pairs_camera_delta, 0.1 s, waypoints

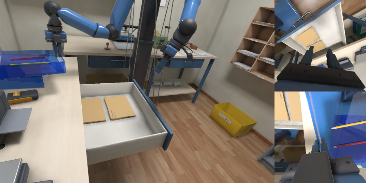R -444 -207 794, -17 85 50, -81 17 -56, 10. L 107 -111 709, -52 76 39, -25 30 -92, 45. Camera 629, 16 -84 -52

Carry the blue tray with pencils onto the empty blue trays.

R: position x=-57 y=-14 z=+3 rotation rx=-2.1 ry=+6.4 rz=+4.4 grip=-10 | L: position x=+82 y=+28 z=-18 rotation rx=-6.8 ry=+1.0 rz=-10.9 grip=+4
